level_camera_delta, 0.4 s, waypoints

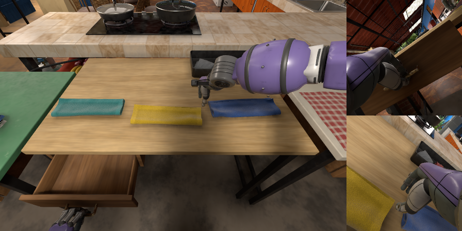R 123 432 469, 0 100 -1, -4 1 100, 32, tips 15 23 125, 21 71 125, 4 70 125, -12 71 122. L -303 602 86, 0 68 73, 0 73 -68, 0, tips 16 -45 123, 22 -54 125, 4 -51 125, -12 -55 122. Base. Head 0 49. Camera 1306, 0 75 66, 100 0 0

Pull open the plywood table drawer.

R500499499500500500501t500500500i500500500m500500500r500500501 L501497482500500500500t506465478i497522489m501509495r501507497 B500500500 E500500
